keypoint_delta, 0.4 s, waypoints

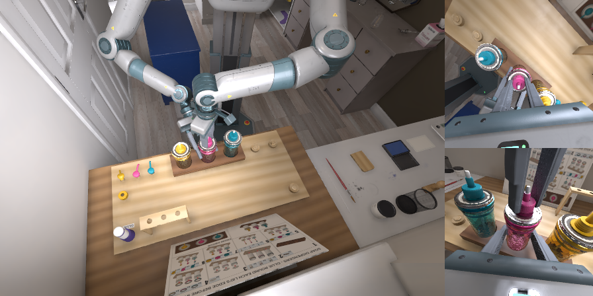R -20 749 404, 43 53 -73, -87 0 -50, 64. L -21 654 404, 0 100 1, -43 1 -90, 32. Base. Camera 1656, 5 87 49, 100 -5 0

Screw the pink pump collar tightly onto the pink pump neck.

R500500500492500495509500505 L500502500503500545498501453
